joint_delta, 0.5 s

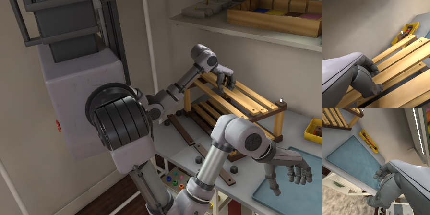R joints 7 9 139 -3 -105 -18, 420 -342 275, 7 -36 -93, 98 18 0, 52, tips 15 13 125, 24 80 126, 5 80 126, -14 80 122, -35 81 110. L joints 31 -1 92 3 -86 3, 628 250 222, 1 -8 -100, -100 -1 -1, 25, tips 14 -26 124, 22 -66 125, 5 -66 125, -12 -66 122, -31 -62 110. Torso joints 689. Base. Camera -58 -761 924, 28 79 -54, 91 -40 -11

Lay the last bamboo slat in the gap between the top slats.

R500501500500500500501t500500500i500500500m500500500r500500500l500500500 L491500484499517499486t503476492i499515495m500504498r500504499l500500500 B500500500
